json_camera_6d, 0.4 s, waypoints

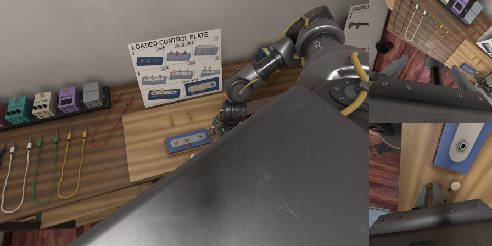R 168 62 784, 0 50 87, -70 -62 35, 14. L -519 -59 319, 0 50 87, 81 -51 29, 110. Head -36 60. Camera 747, 0 -50 -87
{"right": {"position": [0.168, 0.062, 0.784], "rotation": [-0.712, 0.610, -0.347, -0.702, -0.618, 0.355], "gripper": 0.014}, "left": {"position": [-0.519, -0.059, 0.319], "rotation": [-0.582, -0.706, 0.404, 0.813, -0.505, 0.289], "gripper": 0.110}, "head": [-0.621, 1.051]}

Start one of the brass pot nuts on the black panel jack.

{"right": {"position": [0.168, 0.049, 0.762], "rotation": [-0.636, 0.670, -0.383, -0.772, -0.552, 0.316], "gripper": 0.010}, "left": {"position": [-0.518, -0.059, 0.319], "rotation": [-0.582, -0.706, 0.404, 0.813, -0.505, 0.289], "gripper": 0.110}, "head": [-0.612, 1.051]}
